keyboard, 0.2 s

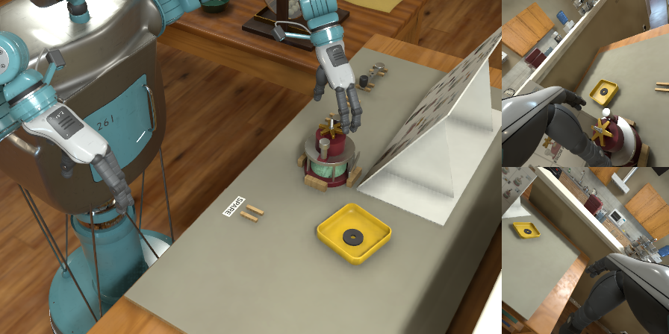R -247 629 640, 0 100 0, 83 0 -55, 96, tips 15 -12 123, 21 106 124, 4 106 125. L 142 768 982, 0 100 -1, -46 0 89, 96, tips 15 12 123, 24 -105 124, 6 -106 126. Base. Camera 944, -2 68 73, 100 3 0

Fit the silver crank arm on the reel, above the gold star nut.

L> d9 r3 w20 q1 x14 thumb 0 -10 1 index 0 11 1 middle 0 9 0
